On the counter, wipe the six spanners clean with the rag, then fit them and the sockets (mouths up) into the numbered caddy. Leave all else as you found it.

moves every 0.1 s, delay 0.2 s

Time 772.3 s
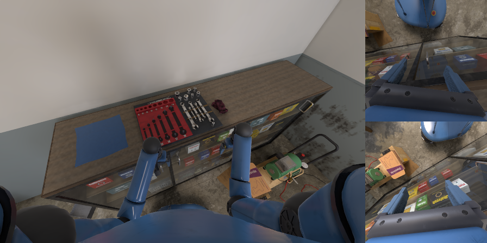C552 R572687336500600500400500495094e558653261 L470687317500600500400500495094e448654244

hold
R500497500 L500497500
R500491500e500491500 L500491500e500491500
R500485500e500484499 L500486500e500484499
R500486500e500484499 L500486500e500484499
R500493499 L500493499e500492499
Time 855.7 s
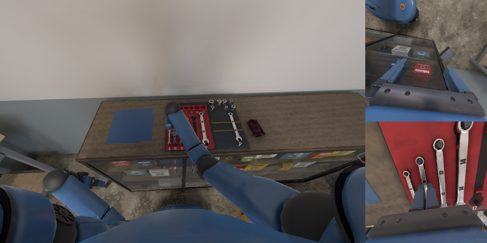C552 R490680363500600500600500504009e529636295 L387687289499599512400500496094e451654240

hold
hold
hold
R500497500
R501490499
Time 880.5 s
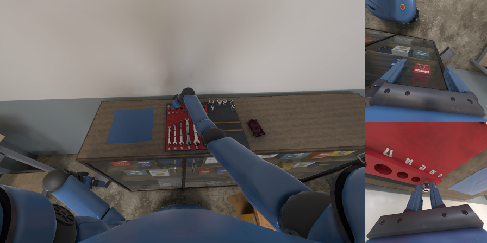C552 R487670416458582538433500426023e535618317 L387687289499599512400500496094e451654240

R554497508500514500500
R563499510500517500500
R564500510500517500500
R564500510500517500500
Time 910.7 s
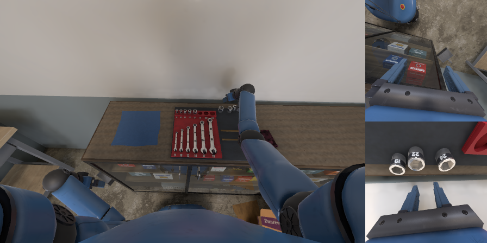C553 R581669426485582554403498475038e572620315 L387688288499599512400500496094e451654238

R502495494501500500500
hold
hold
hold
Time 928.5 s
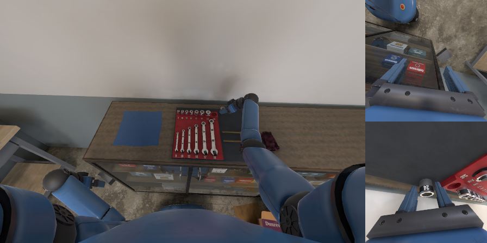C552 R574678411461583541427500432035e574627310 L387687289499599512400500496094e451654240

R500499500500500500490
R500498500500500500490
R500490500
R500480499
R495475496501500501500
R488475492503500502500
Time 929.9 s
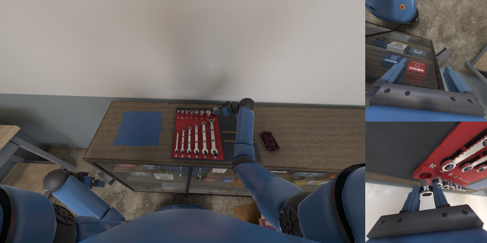C552 R558670401454574549427500432034e567640295 L387688289499599512400500496094e451654240

hold
hold
hold
hold
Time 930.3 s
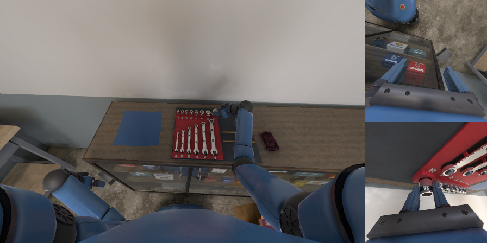C552 R558672401454574549427500432034e567640295 L387687289499599512400500496094e451654240

R501501500
R501504500
R501503499
R501501498
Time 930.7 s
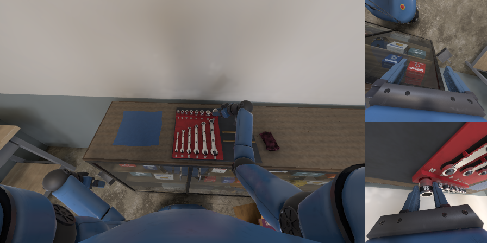C552 R558673401454574549427500432034e567640295 L387687289499599512400500496094e451654240

R501501499498500498500
R500501500495500495500
R499502501494500494500
R499504501494500494500
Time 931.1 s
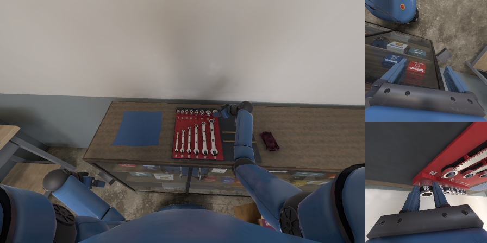C552 R558674401456576548427500432034e566639296 L387687289499599512400500496094e451654240

R499504501496500496500
R500503500498500499500
R500502500
hold
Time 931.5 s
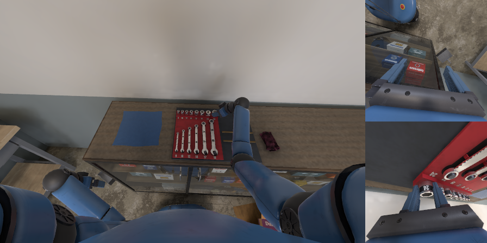C552 R558676401462582542427500432034e566637299 L387688289499599512400500496094e451654240

hold
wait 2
R500499499500500500510
R500499499500500500506
hold
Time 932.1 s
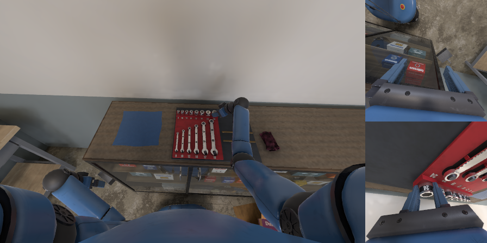C552 R558676401461582541427500432034e565637299 L387688289499599512400500496094e451654240

hold
R500500500
hold
hold
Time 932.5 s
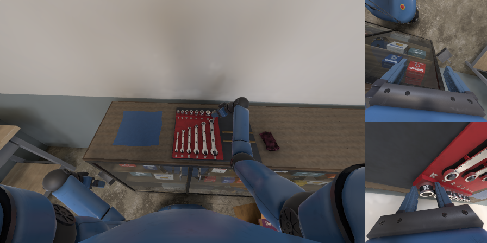C552 R558676401461582541427500432040e566637299 L387688289499599512400500496094e451654240

R500491500
R501479499500500500540
R506476495500503500540
R514479488500509500540
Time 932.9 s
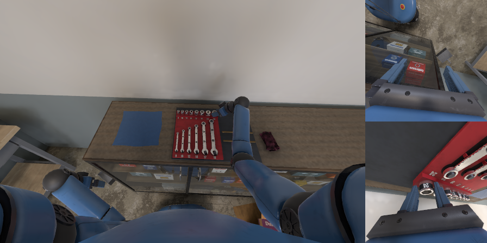C552 R558672401461582541427500432040e566637299 L387688289499599512400500496094e451654240

R527483478499516499540
R539486468498523499540
R546488462498527500535
R548488460498528500500
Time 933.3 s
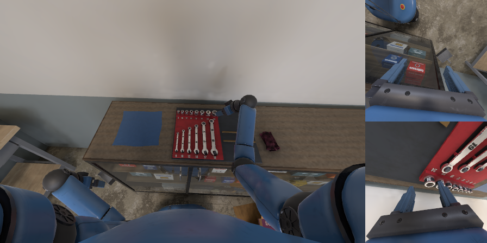C552 R572663390475583549411500455081e567642291 L387688289499599512400500496094e451654240

R547488461498528499500
R544489463498527499500
R536492470498521500500
R525494479499515500500
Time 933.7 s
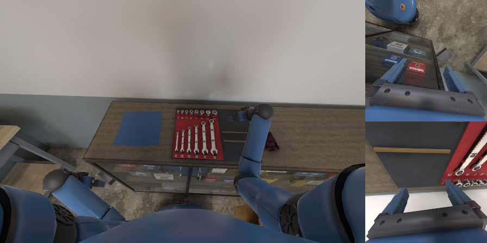C552 R589658375495585553400500490094e567648279 L387687289499599512400500496094e451654241

R514497489499509499500
hold
R501500500
hold
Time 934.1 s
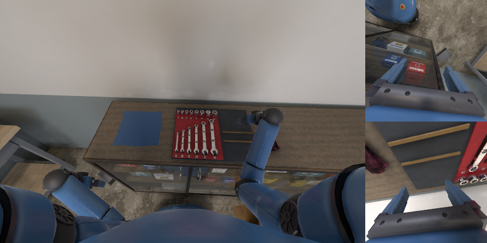C552 R596657369503585552400500505094e568649276 L387687289499599512400500496094e451654240

hold
hold
hold
hold
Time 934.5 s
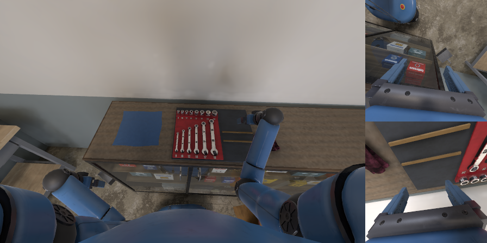C552 R597657369503585552400500505094e568649276 L387688289499599512400500496094e451654240

hold
hold
hold
hold
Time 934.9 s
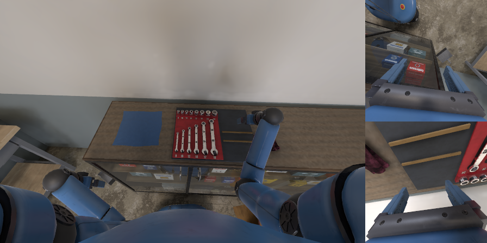C552 R596657369503585552400500505094e568649276 L387688289499599512400500496094e451654240

done
